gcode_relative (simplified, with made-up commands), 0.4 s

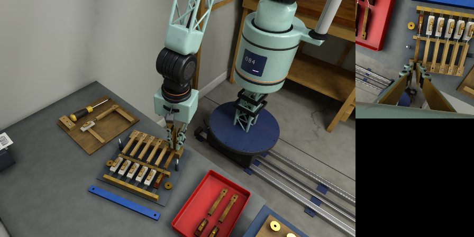R 781 46 73, 0 0 -100, 32 -95 0, 8. Base. Camera 1207 422 785, -53 -46 -72, -66 75 1

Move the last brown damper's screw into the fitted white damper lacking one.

G91 G1 X0.1 Y0.0 Z3.1 A0.0 B0.0 C0.0 S0.0
